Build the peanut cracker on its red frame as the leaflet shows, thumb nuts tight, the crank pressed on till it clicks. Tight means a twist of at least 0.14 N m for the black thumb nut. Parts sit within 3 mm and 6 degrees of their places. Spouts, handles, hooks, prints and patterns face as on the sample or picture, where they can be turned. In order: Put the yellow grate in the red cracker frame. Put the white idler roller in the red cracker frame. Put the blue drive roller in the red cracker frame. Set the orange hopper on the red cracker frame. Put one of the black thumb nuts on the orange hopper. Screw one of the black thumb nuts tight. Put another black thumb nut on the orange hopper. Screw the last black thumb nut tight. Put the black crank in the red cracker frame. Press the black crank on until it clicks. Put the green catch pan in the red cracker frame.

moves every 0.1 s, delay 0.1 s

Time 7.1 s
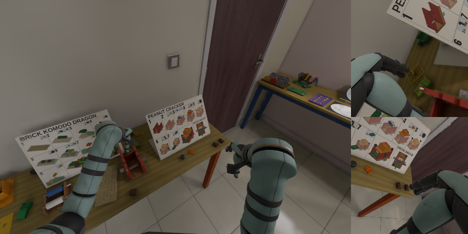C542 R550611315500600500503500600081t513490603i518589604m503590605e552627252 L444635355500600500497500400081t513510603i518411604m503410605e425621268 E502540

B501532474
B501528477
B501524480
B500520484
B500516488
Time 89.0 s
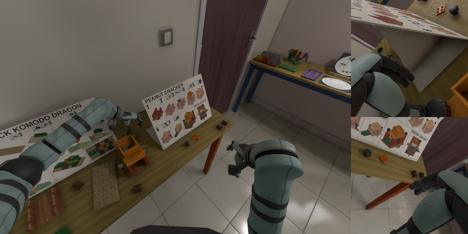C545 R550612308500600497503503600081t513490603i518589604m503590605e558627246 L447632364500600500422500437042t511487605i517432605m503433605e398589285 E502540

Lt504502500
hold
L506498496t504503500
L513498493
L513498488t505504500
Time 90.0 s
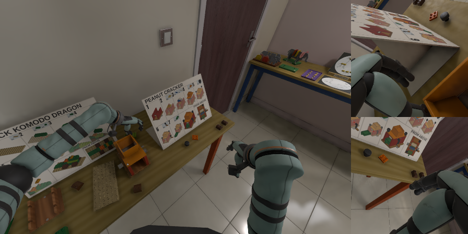C545 R550612308500600497503503600081t513490603i518589604m503590605e558627246 L449632356500600500422500437046t517491604i517432605m503433605e394589281 E502540

L488499509t496498500
L495498514t496497500
L503498515
L511498513t498494500
L512498508t500493500
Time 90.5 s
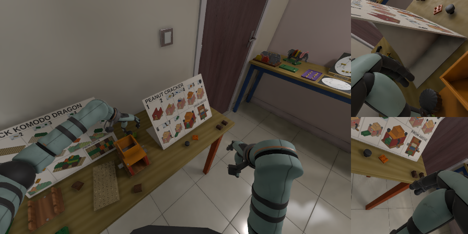C545 R550612308500600497503503600081t513490603i518589604m503590605e558627246 L445632362500600500422500437048t511493604i517432605m503433605e395588282 E502540

hold
L503497499t503495500
hold
Lt503499500
L501495500t503500500
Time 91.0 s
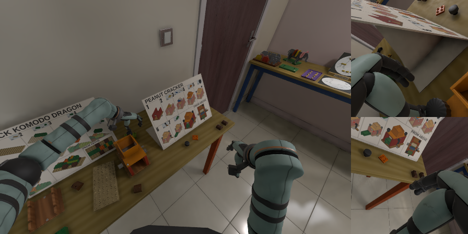C545 R550612308500600497503503600081t513490603i518589604m503590605e558627246 L447632364500600500422500437041t511486604i517432605m503433605e397588285 E502540

L502491502500499500500t503498500i500501500m500501500
L499491497500494500500t502499500
L495495489500488500500t501490499i500507499m500504499
L493498484500485500500t501480496i500514498m500507498e486505484
L493498481500484500500t502505501i500502500m500502500
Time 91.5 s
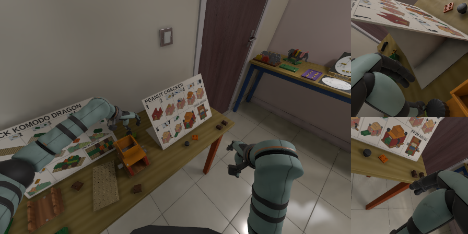C545 R550612308500600497503503600081t513490603i518589604m503590605e558627245 L446629362500600500431500428029t510477603i517437605m503435605e395587282 E502540

L494498481500484500500t505513503
L495499484500486500500t504520503
L497505490500491500500t503516502
L498509496t500506500
L500506499t499499500
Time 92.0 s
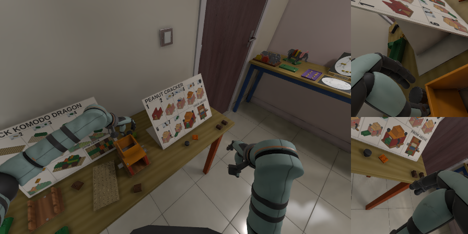C545 R550611308500600497503503600081t513490603i518589604m503590605e557627246 L443631355500600500449500414040t514489605i517437605m503436605e389590275 E502540

Lt498496500
hold
Lt499496500i500503500m500504500
Lt500494500i500504500m500505500
Lt500494500i500504500m500505500
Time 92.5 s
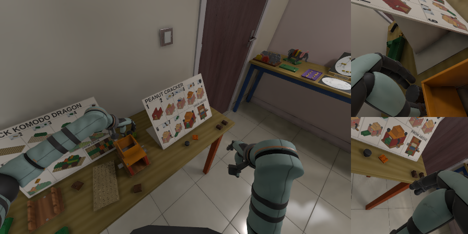C545 R550611308500600497503503600081t513490603i518589604m503590605e557627246 L443632355500600500449500414034t513485605i517438605m503438605e389590275 E502540

Lt500495500i500504500m500505500
Lt500495500i500504500m500505500
Lt500495500i500504500m500505500
Lt500497500i500504500m500502500
Lt500500499i500504500m500500499
Lt501490498i500504499m500504499
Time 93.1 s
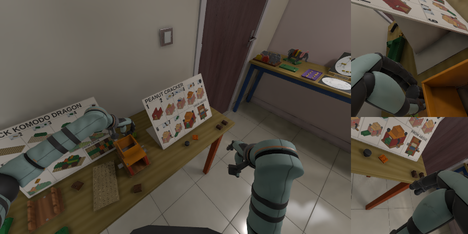C545 R550611308500600497503503600081t513490603i518589604m503590605e557627246 L443632355500600500449500414020t513478605i518445605m503445605e389590274 E502540

Lt502478493i500512496m500508497
Lt503472489i500516494m500510496
Lt502477492i499513496m501508497
Lm501509497
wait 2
L500499499500510500500
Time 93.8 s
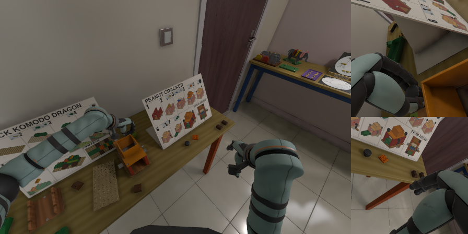C545 R550611308500600497503503600081t513490603i518589604m503590605e557627246 L443632355500600500449500414018t513476605i518446605m503445605e389590275 E502540

L500499499500522500500
L500499499500531501500t501476491i500514495
L500499499500537501500t501473489i500516494m501511496
L500499499500540500500t501470487i499518493e516499518
L500499499500541500500t502469486i498518492m501512495
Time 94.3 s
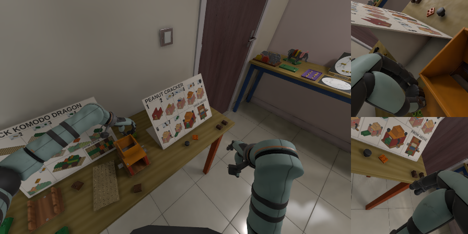C545 R550611308500600497503503600081t513490603i518589604m503590605e557627246 L443632355500600500417500444017t514476605i519446605m503445605e390587278 E502540

L500498499500541500500
L500498500500540500500
L500498500500535500500
L501498499500527501500
L501498499500515501500t498470486i500519492
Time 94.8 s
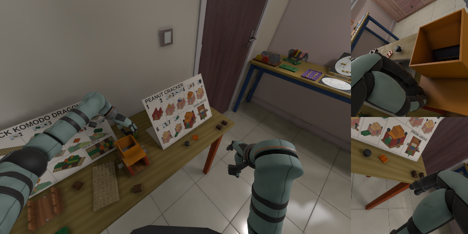C545 R550612308500600497503503600081t513490603i518589604m503590605e558627246 L442632355501600500401501514017t517475604i517446605m504446605e402585291 E502540

hold
L501498498500501501500
Lt496470486
Lt497477491i500514495m500508497
Lt498492498i500505499m500503499
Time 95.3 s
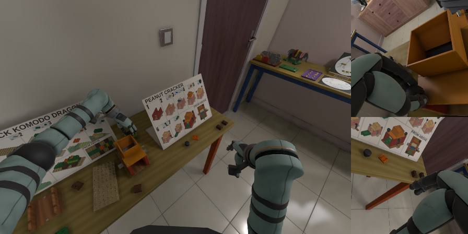C545 R550612308500600497503503600081t513490603i518589604m503590605e558627245 L442632354500600500404500527016t517475604i518446605m504446605e405583293 E502540

Lt501500500i500499500m500499500
Lt500501500i499498500
Lt500501500i499498500m501498500
Lt500501500i500498500m500498500
Lt499505500i500495500m500494500
Lt497506499i500495500
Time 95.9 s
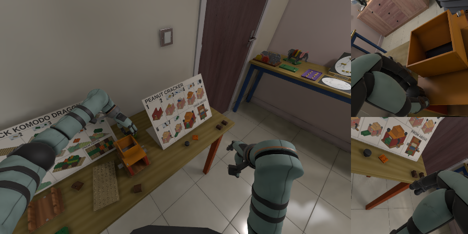C545 R550612308500600497503503600081t513490603i518589604m503590605e558627246 L442632354500600500404500527023t517479605i518443605m504443605e405583293 E502540

Lt496504500
Li500499500
L500498499500498500500t498500500
L500498499500490500500
L501498499500479500500
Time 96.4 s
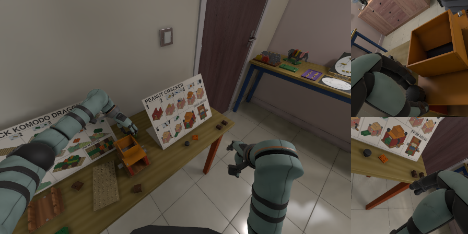C545 R550612308500600497503503600081t513490603i518589604m503590605e558627246 L442632354500600500403500524032t513483605i518439605m503438605e405583293 E502540

L501499499500469500500
L501498499500463500500
L501498498501460500500
L501499499501459500500
L501499499500459499500
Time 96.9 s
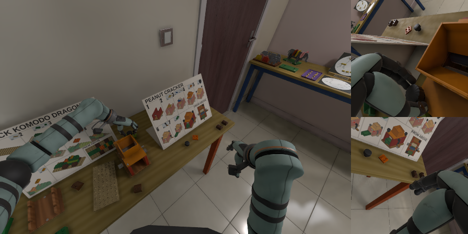C545 R550612308500600497503503600081t513490603i518589604m503590605e558627246 L443632355499600500408499461032t513483604i518439605m503438605e394587282 E502540

L501498499500461499500
L502498500501467499500e495505491
L502498500501474500500t499497500i500502500m500503500
L501498499500485500500t499495500i500504500m500505500
Lm500505500
